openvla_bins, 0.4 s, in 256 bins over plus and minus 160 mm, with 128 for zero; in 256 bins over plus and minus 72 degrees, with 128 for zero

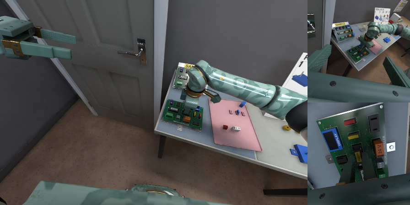R 158 34 555, 0 61 79, -31 75 -58, 15. L -212 -141 288, 88 -1 47, 37 62 -69, 110. Base. Camera 514, 0 -61 -79

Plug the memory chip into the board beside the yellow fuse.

129 130 130 128 128 128 0 128 128 128 128 128 128 255 128 128 128
